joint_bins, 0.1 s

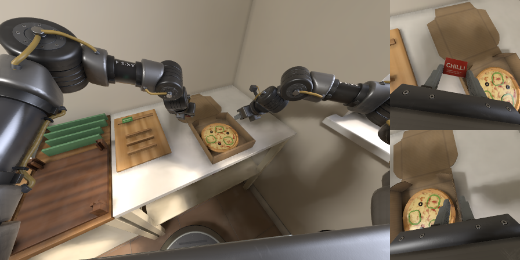R joints 96 50 -96 112 -61 -19 -52, 607 -274 94, 54 19 -82, 34 -94 0, 24. L joints 110 2 -114 93 -58 -16 -13, 630 -5 110, 57 -13 -81, -25 -97 -2, 54. Torso joints 688. Base. Head -5 47. Camera 130 -7 524, 68 -6 -73, -9 -100 0

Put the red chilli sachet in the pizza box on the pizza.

128 128 128 128 128 128 128 56 127 121 131 125 130 130 123 121 128 128 128 128 128 128
